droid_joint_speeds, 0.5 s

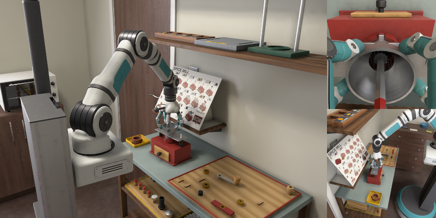R joints -33 44 86 0 50 -14, 574 329 180, 0 0 -100, 68 73 0, 81, tips 0 -48 146, 46 -15 146, 29 39 146, -29 40 146, -47 -15 146. Torso joints 811. Camera -193 -948 818, 46 82 -34, 87 -49 0

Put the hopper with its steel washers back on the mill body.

[0.00, 0.00, 0.00, 0.00, 0.00, 0.00, 0.44, 0.000, -0.037, 0.006, 0.045, -0.015, 0.010, 0.030, 0.040, 0.011, -0.028, 0.041, 0.011, -0.048, -0.016, 0.010, 0.000]
